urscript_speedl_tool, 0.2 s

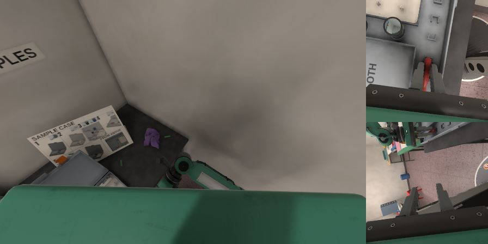R -121 606 43, -60 50 -63, 24 86 46, 36. L -413 789 -67, 23 91 34, 83 0 -55, 13. Base. Camera 819, 0 80 60, 100 0 0

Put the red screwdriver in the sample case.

speedl(in_tool([0.000, 0.000, 0.000, 0.00, 0.00, 0.00]), a=5) # right
rq_move(171) # right
speedl(in_tool([-0.020, 0.000, 0.024, 0.01, 0.25, 0.00]), a=5) # left
rq_move(255) # left
set_base([0.000, 0.000, 0.00])
